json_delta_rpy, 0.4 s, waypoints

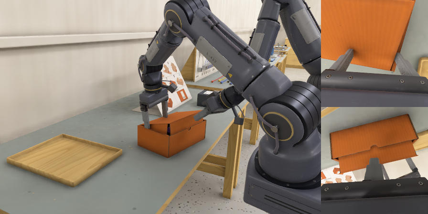R 431 -7 132, 76 8 -64, 2 99 15, 0. L 570 67 107, 1 -16 -99, 0 99 -16, 95. Base. Camera -94 817 462, 62 -73 -29, -75 -66 2

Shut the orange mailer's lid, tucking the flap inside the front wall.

{"right": {"position": {"x": 23.5, "y": -99.9, "z": 44.0}, "rotation": {"roll": 18.6, "pitch": 2.5, "yaw": -5.6}, "grip": 0.24}, "left": {"position": {"x": -0.1, "y": -2.2, "z": -9.1}, "rotation": {"roll": 8.6, "pitch": 0.3, "yaw": -0.2}, "grip": 0.87}, "base": {"forward": -0.1, "left": 0.0, "turn_left": 0.0}}
